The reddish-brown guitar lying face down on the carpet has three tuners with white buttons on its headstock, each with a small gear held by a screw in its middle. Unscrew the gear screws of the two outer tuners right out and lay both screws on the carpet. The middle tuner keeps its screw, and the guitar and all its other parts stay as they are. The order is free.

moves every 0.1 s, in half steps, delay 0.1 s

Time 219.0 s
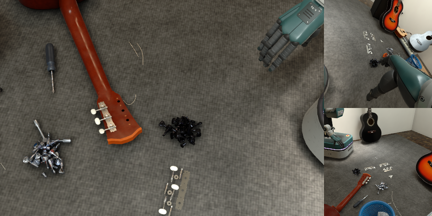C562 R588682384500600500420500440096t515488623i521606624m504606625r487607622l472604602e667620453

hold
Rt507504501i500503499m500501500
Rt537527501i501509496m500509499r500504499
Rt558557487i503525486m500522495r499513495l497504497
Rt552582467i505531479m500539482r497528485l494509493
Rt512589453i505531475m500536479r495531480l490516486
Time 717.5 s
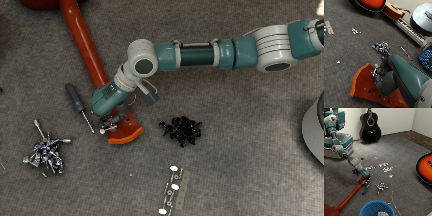C562 R483739362506598484408500461000t518538606i519554608m506544569r490540561l479539555e583688391

R502496499m500500497
Rm500500497l500501498
R500494500m500501498r500501499
Rl500501499
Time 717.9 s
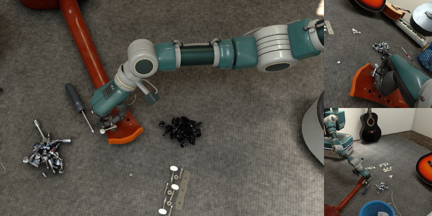C562 R483739362507598484408500461000t518538606i519554608m507544565r490541558l478540553e583688391

R500492500t500503499r499501499
R498490501i500496498r499501499
R498488501
R498488501500500500500
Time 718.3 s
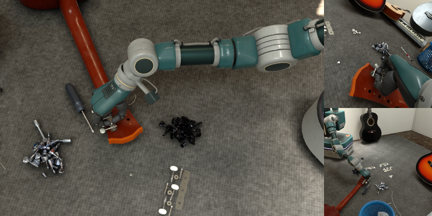C562 R483738362507598484408500461000t518538606i519554608m507544565r490542557l478541552e583688391

R499486503i501495497
R501490502
hold
Rt501505497i501497499
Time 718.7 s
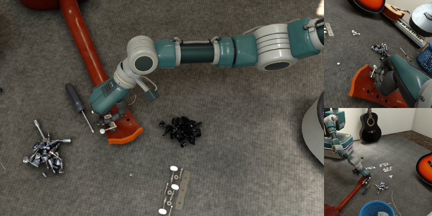C562 R483737362507598484408500461000t517537607i519552607m507544565r490542557l478541552e582687391

hold
Ri500498500
hold
R501494497
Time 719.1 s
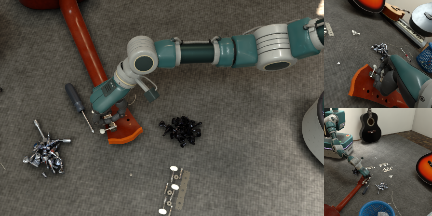C562 R483737362507598484408500461000t518537607i519552607m507545565r490542557l478541552e582687391

R501492493
R503490485501500502500
R504490473504500503500
R506490460506500503500
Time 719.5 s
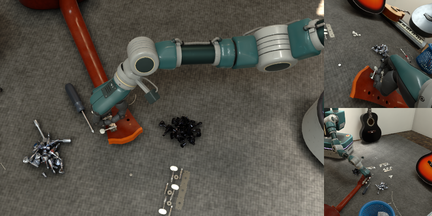C562 R484735358506599485408500461000t518537607i519552607m507545565r490542557l478541552e583688390

R506490447508500503500
R505492436511500503500
R507496431512498505500
R507502433513498507500t501505496i500499500
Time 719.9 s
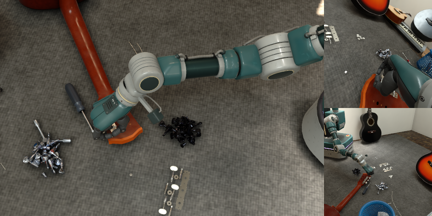C562 R485734346503600493408500460000t518537607i519552607m507545565r490542557l478541552e583689384

R506510438510500506500
R504520448509500504500
R505530463
R503536476504500503500
